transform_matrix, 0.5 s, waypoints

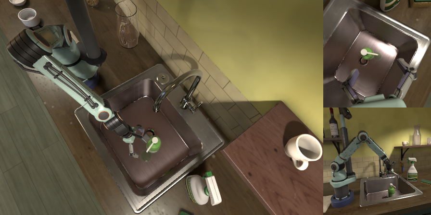R 216 403 111, 2 44 -90, 98 16 10, 92. Camera 344 462 847, -38 -4 -92, -34 94 10
matrix: -0.190 0.982 0.015 0.216 0.883 0.164 0.439 0.403 0.428 0.097 -0.898 0.111; gripper: 0.092

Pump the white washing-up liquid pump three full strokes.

done
